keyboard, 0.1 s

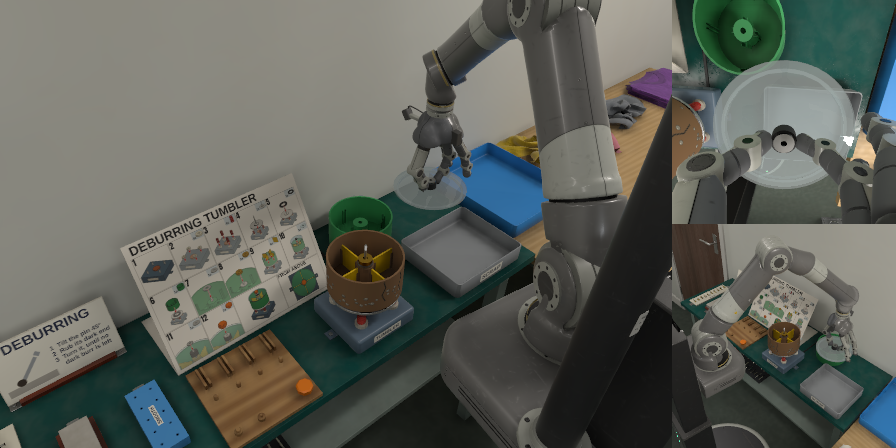R 223 768 1096, 0 100 -2, 78 1 62, 24, tips 0 -25 176, 30 95 177, 0 22 178, -30 95 176. Base. Camera 1812, 0 64 77, 100 1 0

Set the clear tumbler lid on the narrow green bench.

> f13 w21 e4 x15
